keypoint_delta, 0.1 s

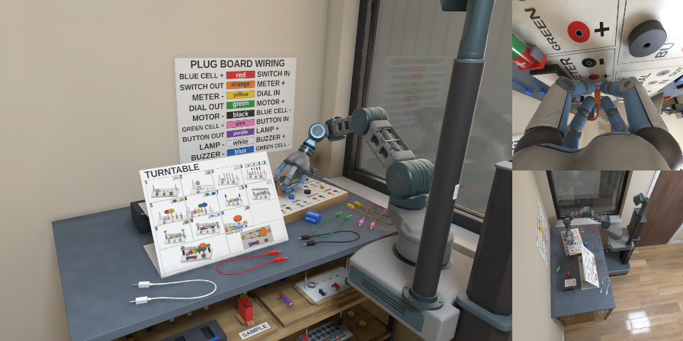R 119 547 1368, -51 78 -36, -10 -47 -88, 20, tips 0 -19 157, 19 0 157, 0 20 157, -20 0 157. Base. Camera 610, 1 33 94, 100 -2 0

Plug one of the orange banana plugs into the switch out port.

R486488490522517527521519505t500494500i505500500m500505500r494500500 B500500500
